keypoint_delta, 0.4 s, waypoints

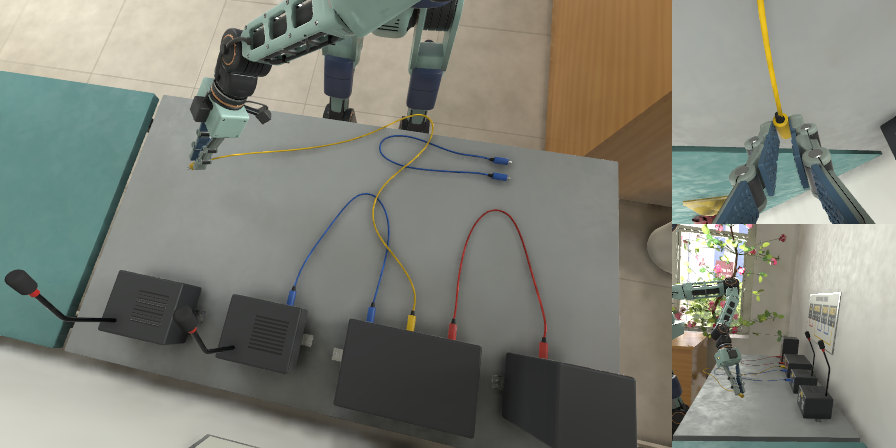R -342 680 353, -59 76 -28, 43 1 -90, 14. Base. Camera 761, -6 96 28, 100 6 0

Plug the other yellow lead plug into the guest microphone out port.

R437502434540500427541499462 B500500500
